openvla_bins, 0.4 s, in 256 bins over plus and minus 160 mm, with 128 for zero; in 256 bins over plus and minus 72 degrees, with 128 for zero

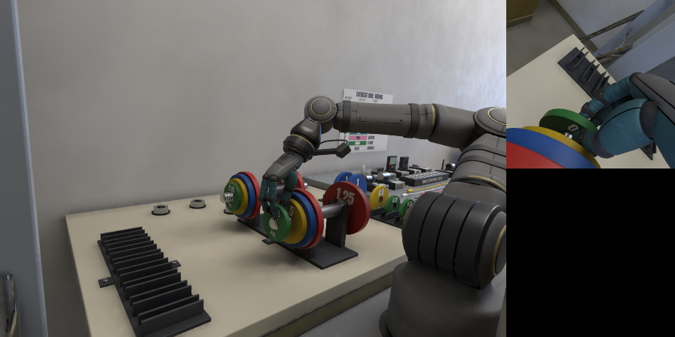R 48 81 572, -6 98 17, -82 4 -58, 5, tips 12 31 104, 20 49 105, 5 49 105. Base. Camera 301, 4 -98 -18

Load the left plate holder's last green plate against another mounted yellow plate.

128 128 128 128 128 128 31 127 117 130 129 135 129 128 135 129 128 128 128
